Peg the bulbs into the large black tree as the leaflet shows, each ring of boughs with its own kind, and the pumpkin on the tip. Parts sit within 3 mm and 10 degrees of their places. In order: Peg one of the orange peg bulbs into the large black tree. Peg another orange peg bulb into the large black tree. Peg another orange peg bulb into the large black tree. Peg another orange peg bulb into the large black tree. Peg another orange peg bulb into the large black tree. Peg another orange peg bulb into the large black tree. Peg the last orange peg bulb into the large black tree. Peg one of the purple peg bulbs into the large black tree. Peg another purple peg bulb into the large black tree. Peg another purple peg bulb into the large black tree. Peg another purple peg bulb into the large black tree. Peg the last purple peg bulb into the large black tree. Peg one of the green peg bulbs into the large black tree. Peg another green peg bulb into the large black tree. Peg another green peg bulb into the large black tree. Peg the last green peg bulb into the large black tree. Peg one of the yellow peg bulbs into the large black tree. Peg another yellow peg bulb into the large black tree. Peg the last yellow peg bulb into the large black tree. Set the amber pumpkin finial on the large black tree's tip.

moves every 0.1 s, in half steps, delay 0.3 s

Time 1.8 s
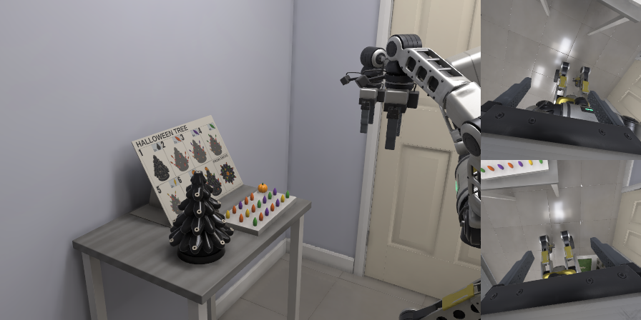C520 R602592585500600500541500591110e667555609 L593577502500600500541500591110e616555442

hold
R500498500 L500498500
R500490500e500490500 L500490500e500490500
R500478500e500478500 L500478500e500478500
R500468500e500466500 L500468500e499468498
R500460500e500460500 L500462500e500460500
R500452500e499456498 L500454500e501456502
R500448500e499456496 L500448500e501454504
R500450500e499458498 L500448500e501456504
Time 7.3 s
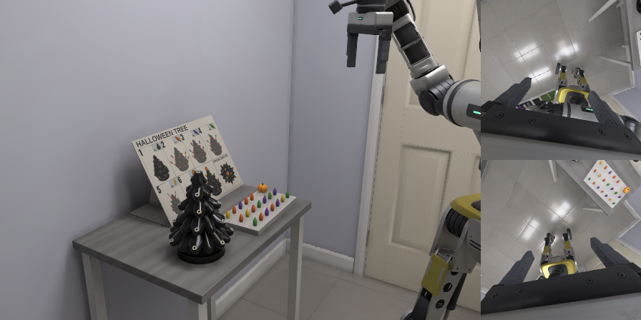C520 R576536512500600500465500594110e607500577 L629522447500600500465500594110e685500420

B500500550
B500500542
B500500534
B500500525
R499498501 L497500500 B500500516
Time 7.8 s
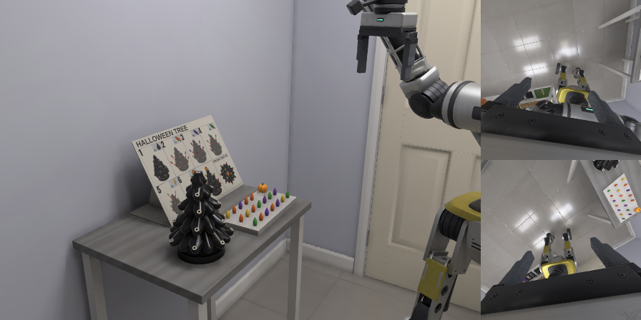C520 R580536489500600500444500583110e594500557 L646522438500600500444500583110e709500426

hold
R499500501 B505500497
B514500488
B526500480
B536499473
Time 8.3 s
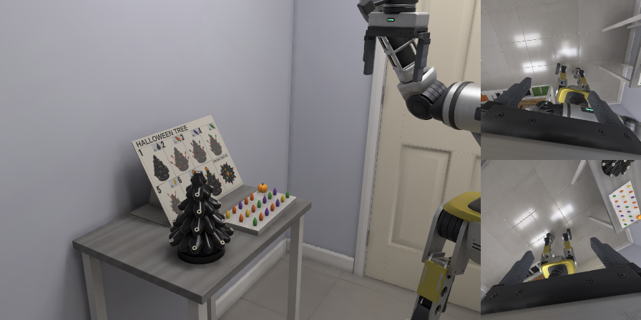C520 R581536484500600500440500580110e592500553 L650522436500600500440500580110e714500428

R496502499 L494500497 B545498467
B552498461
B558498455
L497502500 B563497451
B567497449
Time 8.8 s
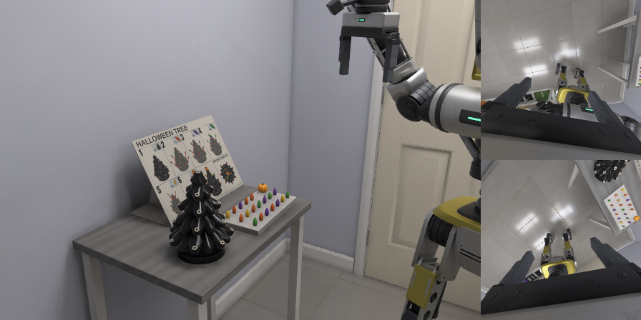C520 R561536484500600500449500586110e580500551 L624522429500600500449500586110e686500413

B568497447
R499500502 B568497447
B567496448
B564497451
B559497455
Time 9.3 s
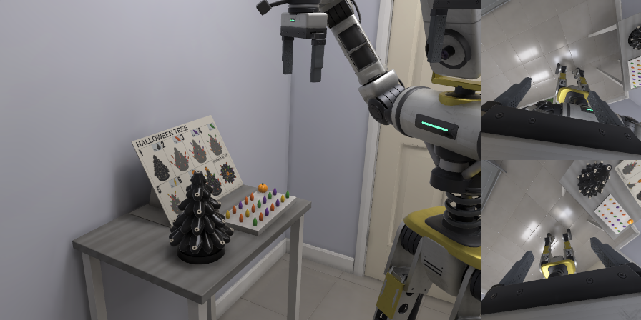C520 R530536487500600500465500594110e562500550 L582522422500600500465500594110e647500397

B553498459
B546498465
B537499471
B527500479
L504498499 B517500487
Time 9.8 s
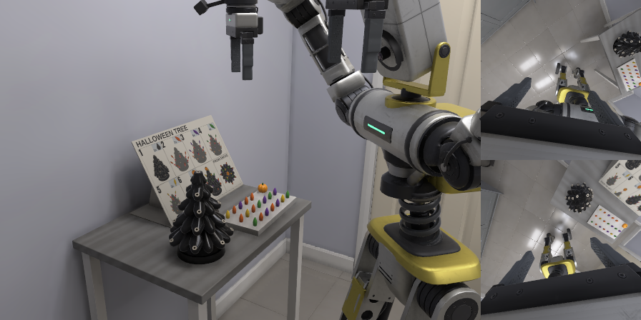C520 R497536497500600500482500598110e538500553 L537522423500600500482500598110e590500386

R505498497
hold
hold
R500500500
hold
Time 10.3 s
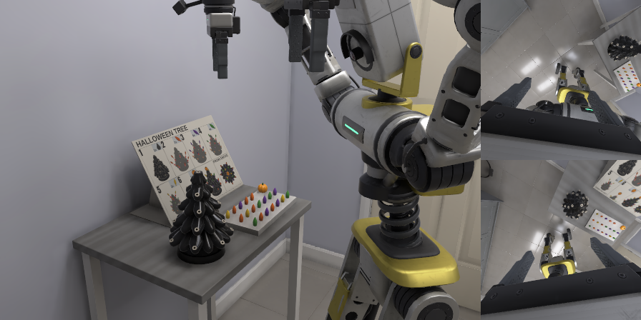C520 R490536499500600500486500599110e533500554 L527522424500600500487500599110e578500385

hold
hold
hold
E492502
E470509
E437518
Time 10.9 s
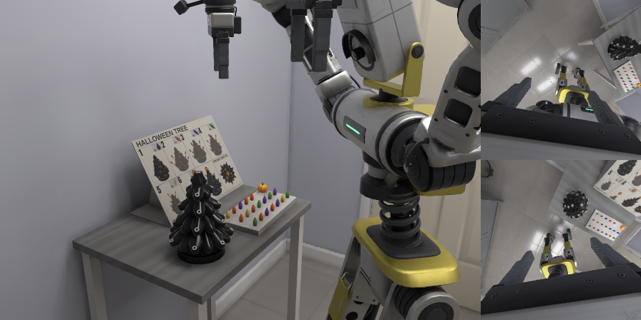C520 R490536499500600500486500599110e533500554 L527522424500600500486500599110e578500385

E404528
E379535
E368539
E372538
E392532
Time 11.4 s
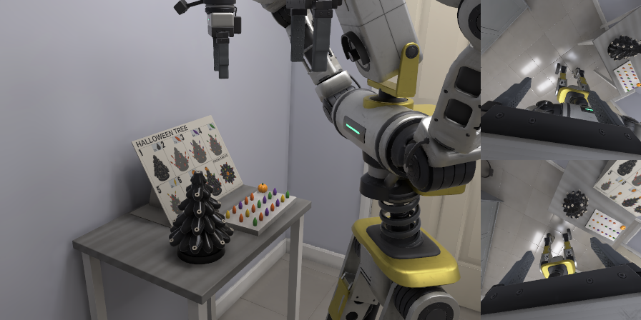C520 R490536499500600500486500599110e533500554 L527522424500600500486500599110e578500385

E425522
hold
hold
hold
hold
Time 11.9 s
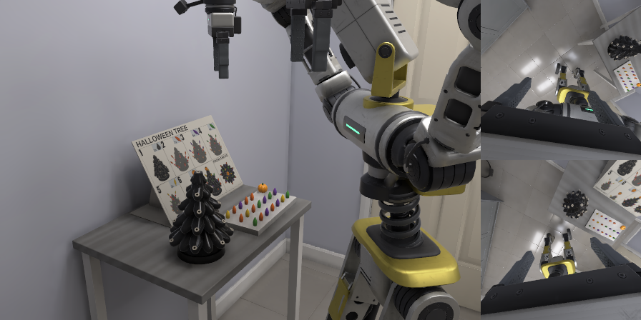C520 R490536499500600500486500599110e533500554 L527522424500600500486500599110e578500385

hold
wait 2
R500480500500500500460
R500462503500500500460
R495470511500500500460
R490494524500502500460
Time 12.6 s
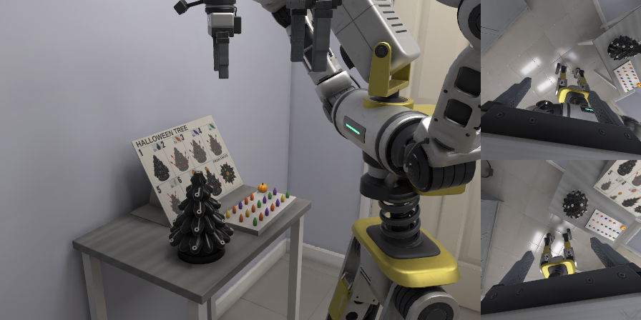C520 R490536499500600500486500599110e533500554 L527522424500600500486500599110e578500385

R481522548500504497460
R473542569499506496485e497520551
R467558581498508494500
R468564585498510494500e483544569
R467568585500510493500e481550566
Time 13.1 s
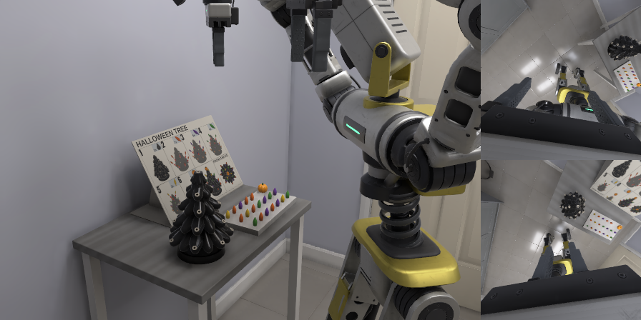C520 R488533505501600500488500599030e533501556 L527522424500600500486500599110e578500385

R466570583500510493500
R466570583501512494500
R468570582501512494500
R468572582500512493500
R470572581500512493500e490554541
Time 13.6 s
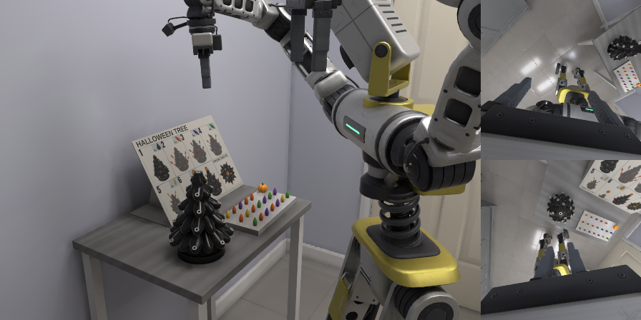C520 R479552529508600498498502600026e529514576 L527522424500600500486500599110e578500385

R470572581498512494500e491552536
R472574581498510494500e493552532
R474576580500510493500e490554527
R476578579500510493500e489550523
R477578578501512494500e490552520
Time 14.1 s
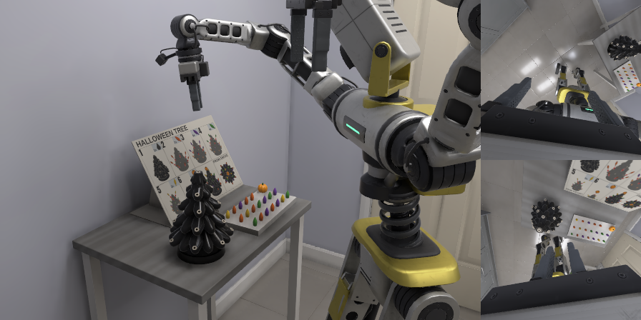C520 R471569549513599496508503600026e528525584 L527522424500600500486500599110e578500385

R479580577501512494500
R482584574500512493500
R487586574500512493500e489550508
R493590569499510496500e491546509
R500592564499510496500e492542506
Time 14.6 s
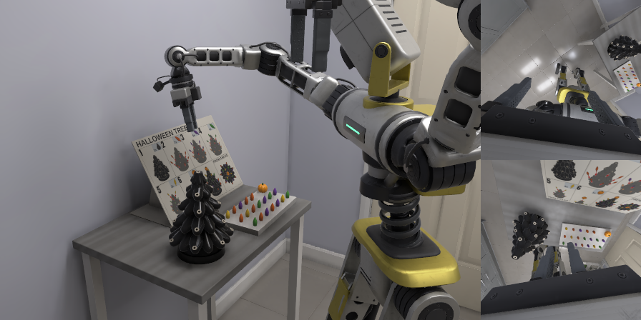C520 R465592573520598494519503598026e524541590 L527522424500600500486500599110e578500385

R508594556500512493500e496548505
R520598545500512493500e503552510
R539598526501512494500e518542522
R556592506499510496500
R574578479498510494500
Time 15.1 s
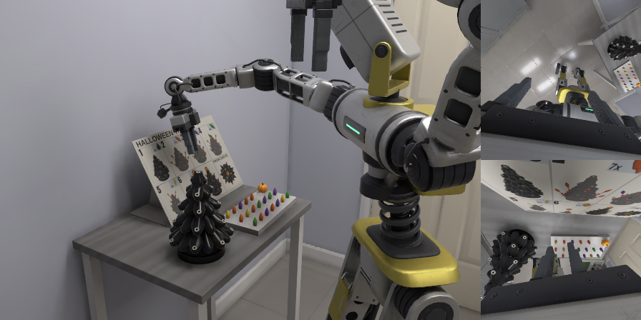C520 R465617589526596490530502595026e522555592 L527522424500600500486500599110e578500385

R581564459498512494500
R583552448498510494500
R584546445498508494500
R574540449499506496500
R558536458
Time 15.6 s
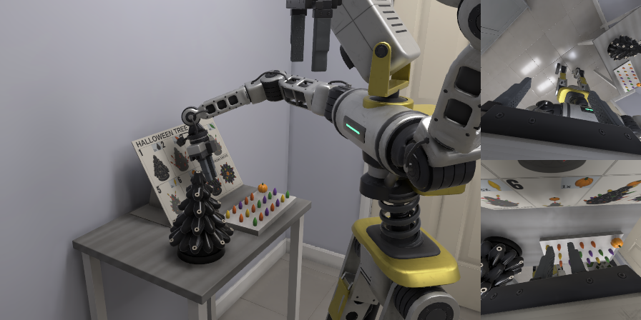C520 R482639586530595487539501592026e534561601 L527522424500600500486500599110e578500385

R536528474499502498500
R516522488
R505514496
hold
R500502500
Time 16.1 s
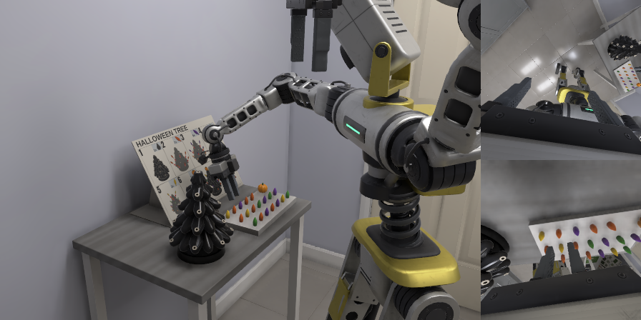C520 R498648575532594485543500590026e540563604 L527522424500600500486500599110e578500385

hold
hold
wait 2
R498522501
R497544502
R497546502
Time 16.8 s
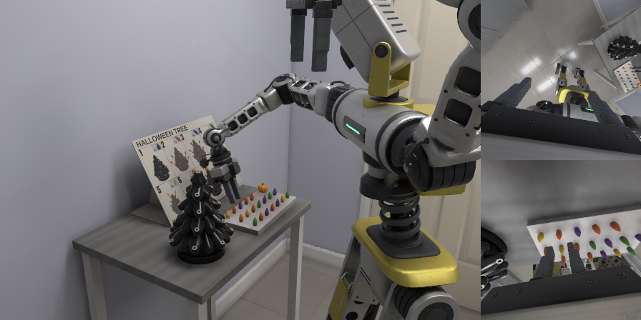C520 R498650575532593485543500590026e540563604 L527522424500600500486500599110e578500385

R498536501501502502500
R500522500e502512499
R500510500
hold
R500500500
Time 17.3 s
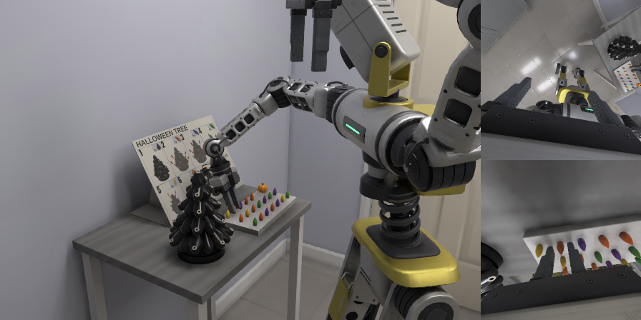C520 R498660575532594485543500590026e536566602 L527522424500600500487500599110e578499385

R500500500500500500474
hold
hold
hold
hold
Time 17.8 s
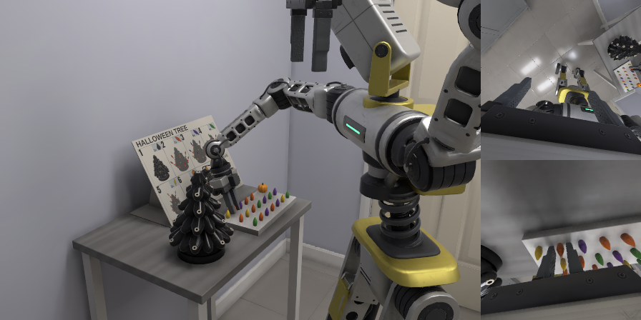C520 R498660575531594485544500590013e536567602 L527522424500600500486500599110e578499385

hold
R500480500
R502456499498500501500
R500434497489500505500
R499422496480500510500
R497420482473500514500
R492426464470500517500
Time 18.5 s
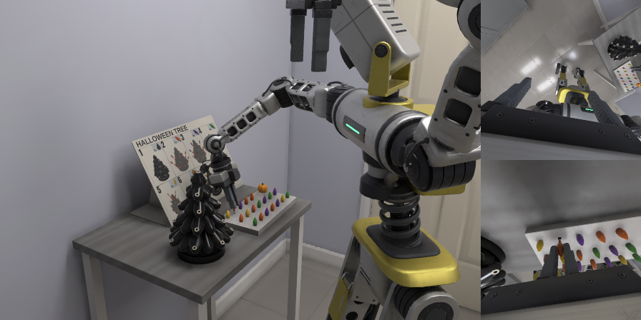C520 R498654575531594484544501590012e539566603 L527522424500600500486500599110e578499385

R484444447470500517500
R478464439470500517500
R470492435470500517500
R463516435468500518500
R462532441471500518500
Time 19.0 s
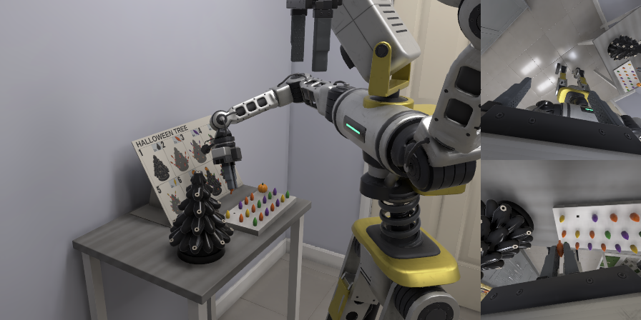C520 R495635567517590461541529586012e551564607 L527522424500600500486500599110e578499385

R467538450476502515500
R480536465485502511500
R492528479494500505500
R499516488
hold
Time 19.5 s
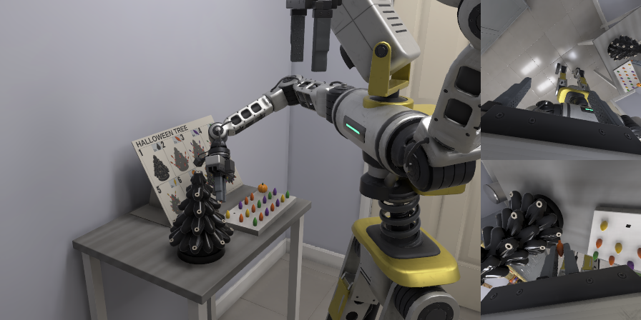C520 R486642551504579439535556575012e544565605 L527522424500600500486500599110e578499385

hold
R500500500
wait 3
R506506495
R510510490
R509510491
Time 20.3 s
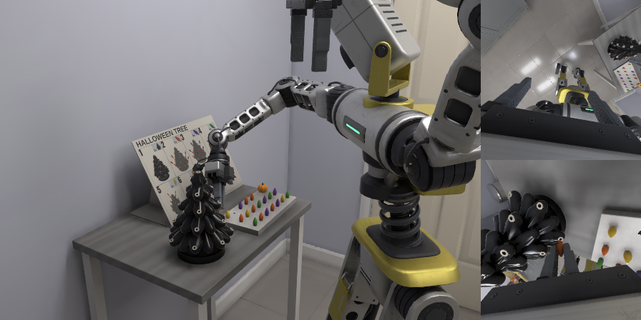C520 R486644549504579438535557575012e543566605 L527522424500600500486500599110e578499385

R503508493
R498510494
R495512494
R494514492
R495516489
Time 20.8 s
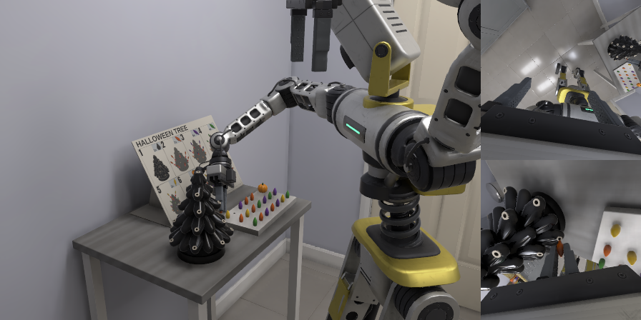C520 R487646547504579438535557575012e543566605 L527522424500600500486500599110e578499385

hold
hold
hold
R500500500500500500514
hold
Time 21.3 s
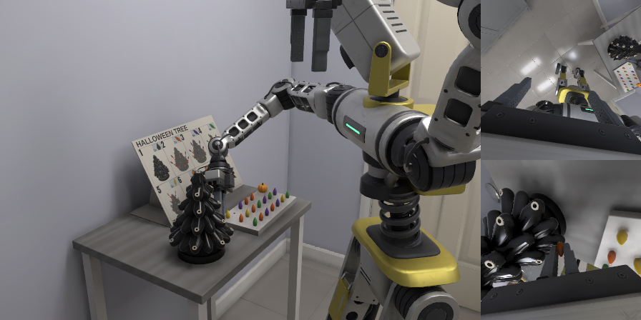C520 R486649545504579438535557575012e540567603 L527522424500600500486500599110e578499385

hold
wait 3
R505482511
R514462522501502502500
R519452530507502500500
R522454531516504498500
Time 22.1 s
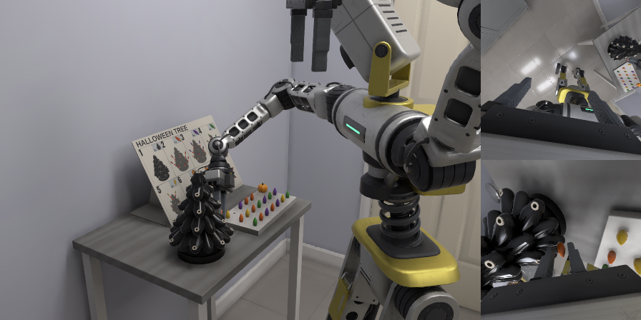C520 R486649545504579438535557575026e540567603 L527522424500600500486500599110e578499385

R525470529524506495500
R529484526531506495500
R533498525534508493500
R535508524535508494500
R532518524534508495500
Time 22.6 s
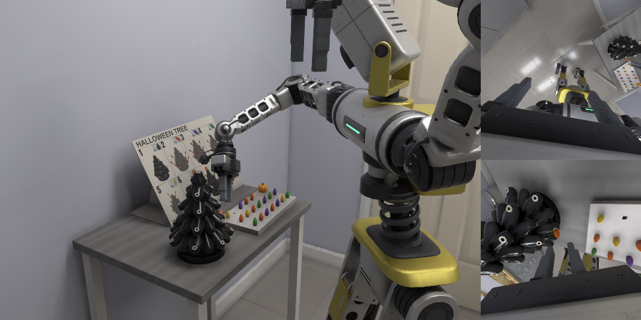C520 R492639553503586450538546580026e553564608 L527522424500600500486500599110e578499385

R528526522534508495500
R522534516533508494500
R515536511531508495500
R510536507525506497500
R505532504518504497500
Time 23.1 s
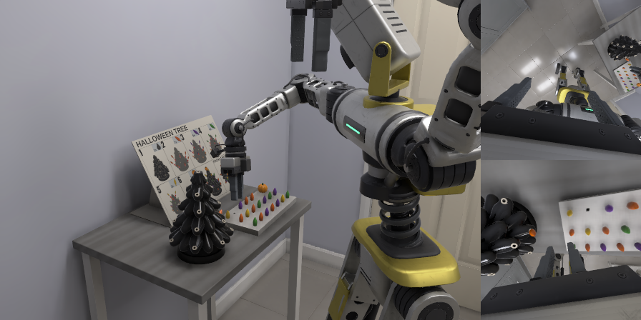C520 R500642559504597476545519587026e555564608 L527522424500600500486500599110e578499385

R503522500
R501510502504500499500
hold
R500500500
hold
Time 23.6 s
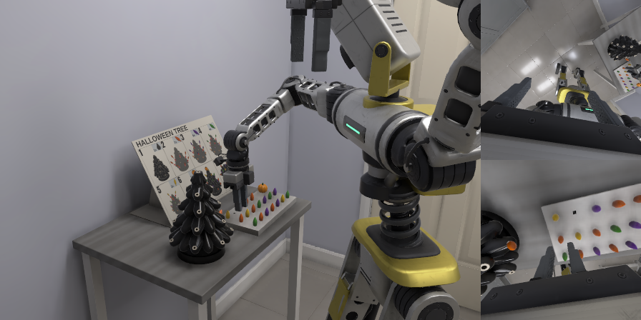C520 R502650561507600495550501587026e548565606 L527522424500600500486500599110e578499385

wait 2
R500522500
R500542500
R500546500
R499536498
R500520500
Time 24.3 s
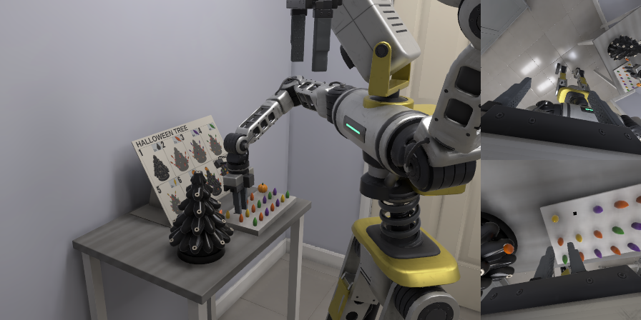C520 R502654561507600496550500587026e547566606 L527522424500600500486500599110e578499385

R502510499
hold
hold
hold
R498500501500500500474
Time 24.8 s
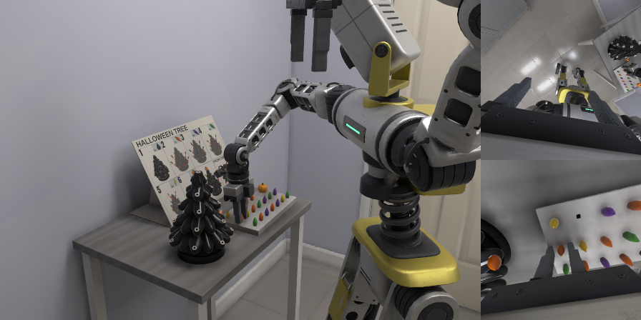C520 R502660560507600496550500587026e543568605 L527522424500600500486500599110e578499385

hold
R500500500
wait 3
R500480500
R500460500497500500500
R497444500494502499500
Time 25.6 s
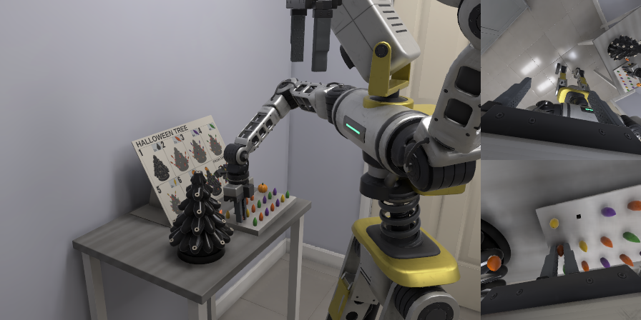C520 R502660561507600496550500587012e543568605 L527522424500600500486500599110e578499385

R490440500491502494500
R469440498483504490500
R448444496473506487500
R431452493469508485500
R421460490469508485500
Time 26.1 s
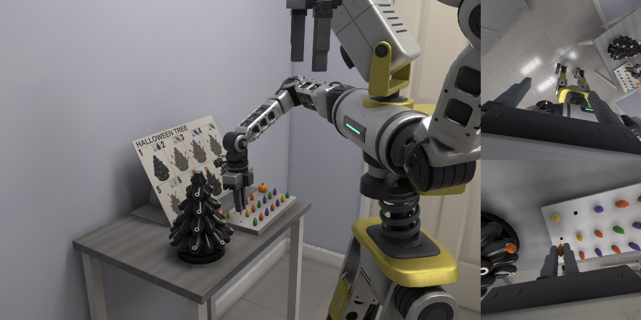C520 R501650561508599492551502586012e548565606 L527522424500600500486500599110e578499385

R418476485468508486500
R414490480469508488500e425510460
R415508478471508487500e415514448
R418518475471508487500e418526438
R433526479477508489500
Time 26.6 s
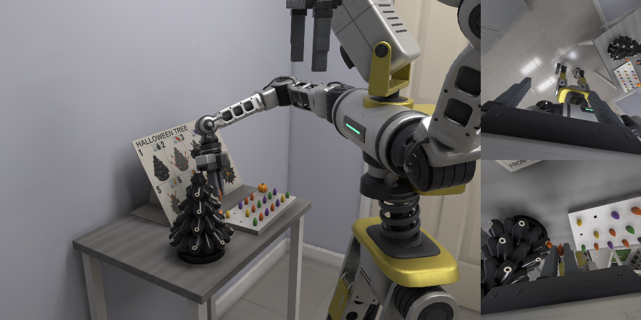C520 R483638558519592465558518580012e537566602 L527522424500600500486500599110e578499385

R452526481485506493500
R475522486493504497500
R493516487497502500500
R501510494
R502506496
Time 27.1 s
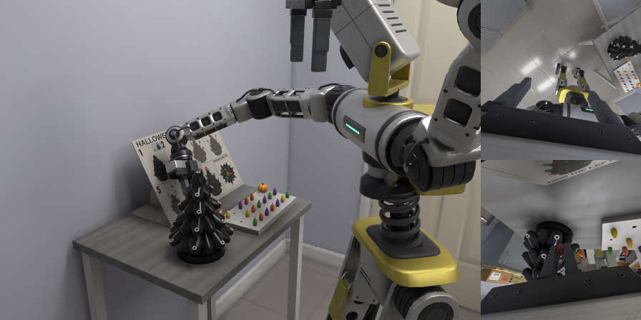C520 R464642552526578444565529570012e517573587 L527522424500600500486500599110e578499385

hold
hold
hold
hold
hold
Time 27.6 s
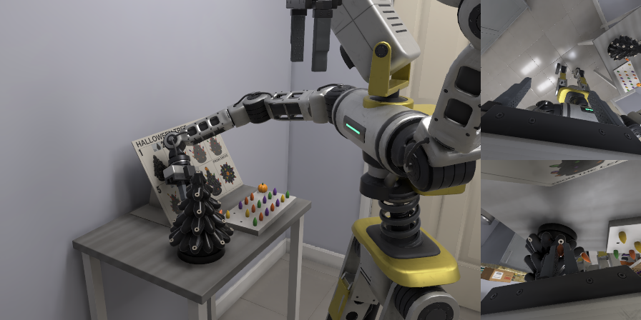C520 R464645550526578442565530570012e516575585 L527522424500600500486500599110e578499385

R502506496
R506514491
R506516488
R505514489
R503514490
R503516490
hold
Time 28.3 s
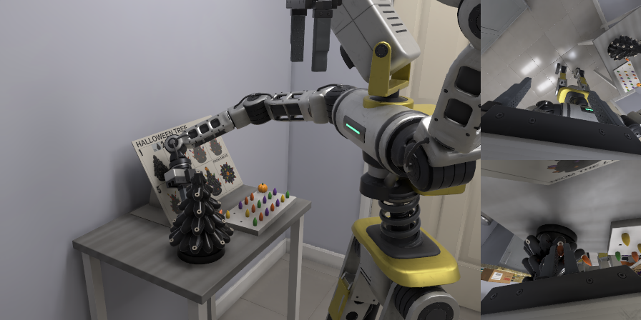C520 R465647549526578442565530570012e516575585 L527522424500600500486500599110e578499385

hold
hold
R502502499500500500514
hold
R500502500
hold
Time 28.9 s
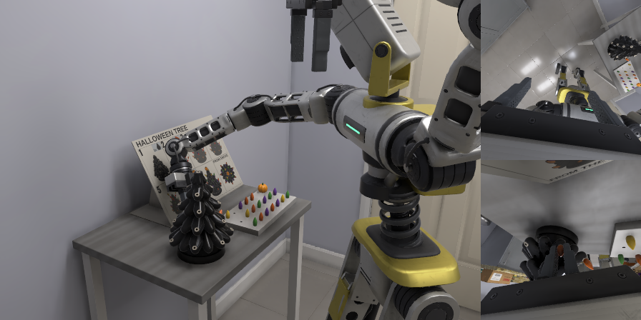C520 R465650547526578442565530570012e516576585 L527522424500600500486500599110e578499385

hold
hold
R495478514
R489456530
R484438543506504501500
R486432549513510501500
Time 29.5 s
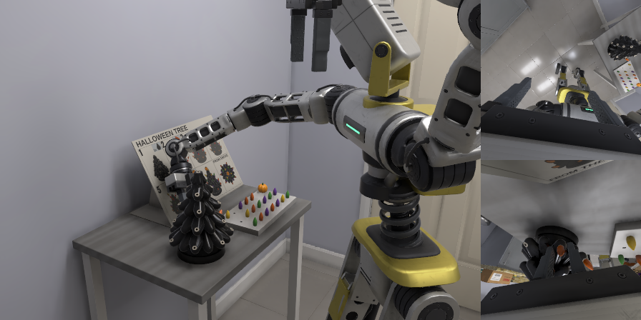C520 R465650547526578442565530570026e516577585 L527522424500600500486500599110e578499385

R491438553520518503500
R497450554525522504500
R506458553527522503500
R516464550527524503500
R536478540528524505500
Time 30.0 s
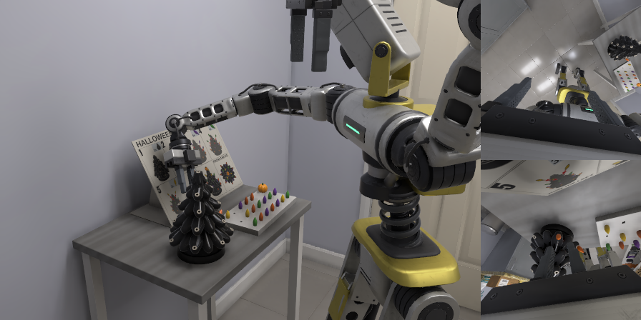C520 R462633561518585451573522565026e522567592 L527522424500600500486500599110e578499385

R554494530528524505500
R563506519527524503500
R565512508527524503500
R564518500530524503500
R565522495528524502500
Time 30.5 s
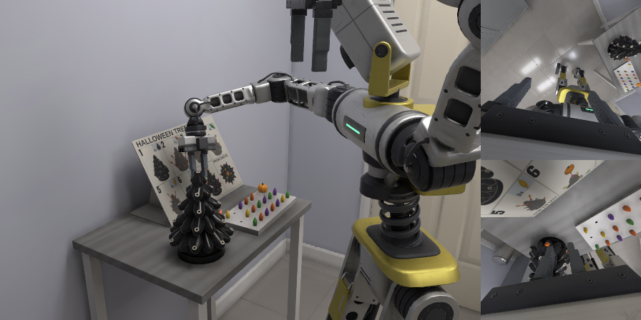C520 R473628571506596472585510551026e539562603 L527522424500600500487500599110e578499385

R564524493527524503500
R563526492527524503500
R562528490527524503500
R561528488527524503500
R562528490528524502500
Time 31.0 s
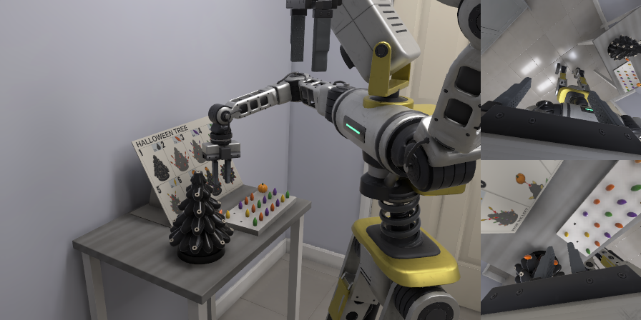C520 R488633570499600495594502535026e549563607 L527522424500600500486500599110e578499385

R561528488530524503500
R562530487528526505500
R562530487527524503500
R559530487523520501500e459506488
R552530490517516503500e463506487
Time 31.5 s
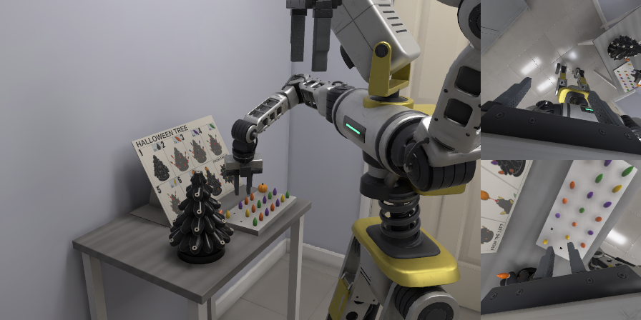C520 R505641567498598522599499513026e551564607 L527522424500600500486500599110e578499385

R534526493510510503500
R516522496
R506514498
hold
R500502500
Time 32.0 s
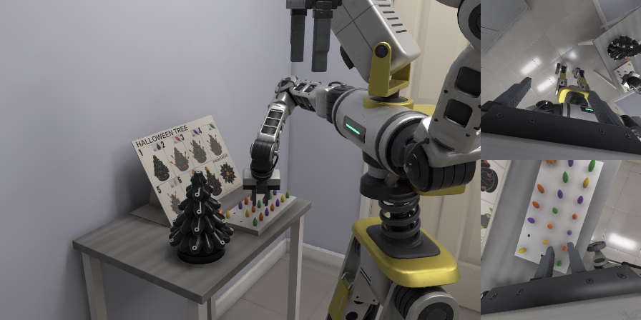C520 R517648564500593537600501499026e543566605 L527522424500600500486500599110e578500385

hold
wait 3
R500522500
R500544500502500499500
R500546500
R500536500
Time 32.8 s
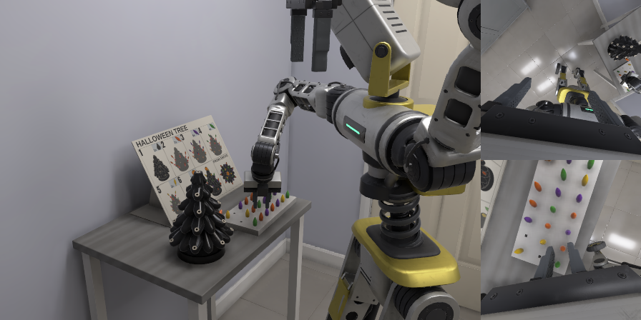C520 R518650564500593537600501499026e542567604 L527522424500600500487500599110e578500385

R500522500
R500510500
hold
hold
R500500500500500500474
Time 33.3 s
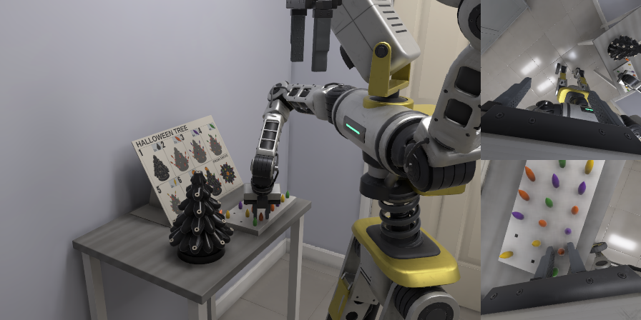C520 R518659564501593538600500499026e537570602 L527522424500600500486500599110e578500385

hold
hold
hold
hold
hold
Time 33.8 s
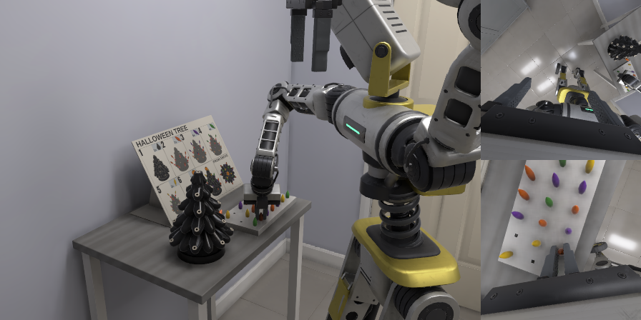C520 R518660564501593538600500499012e537570602 L527522424500600500486500599110e578500385

R500478500
R500456500
R496448501497500500500
R488452501498496497500
R467450502496490495500
R442446505493482493500
R423444506489476488500
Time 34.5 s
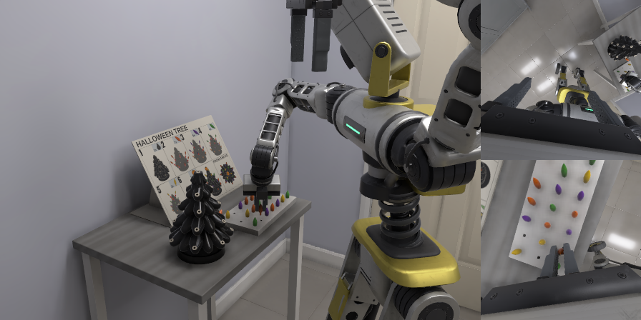C520 R517650564501593536600499500012e542567604 L527522424500600500486500599110e578500385

R413444506487472485500
R408446502487470485500e467480489
R405448502485470486500e462478481
R402450497485470486500e452478475
R401456492485468486500e441482466
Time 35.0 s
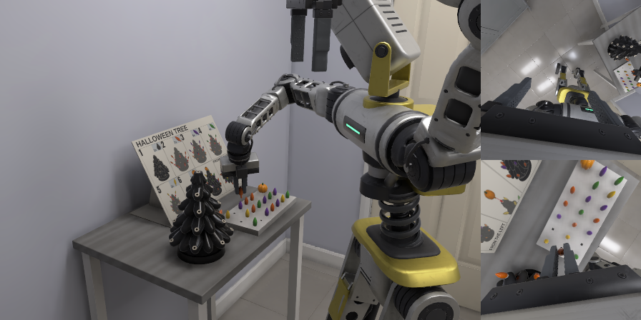C520 R497635566504596527597489522012e540563603 L527522424500600500487500599110e578499385

R400466484485468486500e430482454
R401476475485470486500e426486445
R403492464487470485500e422498433
R408508451487468485500
R420528440485468486500
